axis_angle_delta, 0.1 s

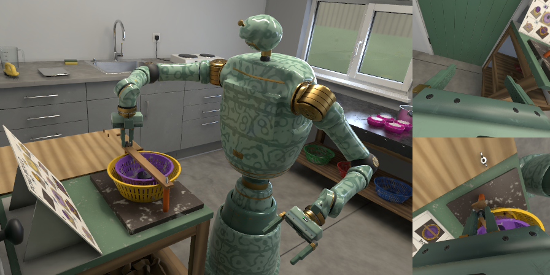R 519 -256 144, 1 0 -100, -95 32 0, 17. L 365 388 34, 86 -18 -48, -13 -98 13, 110. Base. Camera 1056 753 677, -63 -67 -40, -75 66 9

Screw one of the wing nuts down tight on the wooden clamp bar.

right position: -0.1 0.0 0.0; rotation: 0.00 0.02 -1.00 1.0; gripper: 4.5
left position: 0.0 0.0 0.0
base: 0.0 0.0 0.0
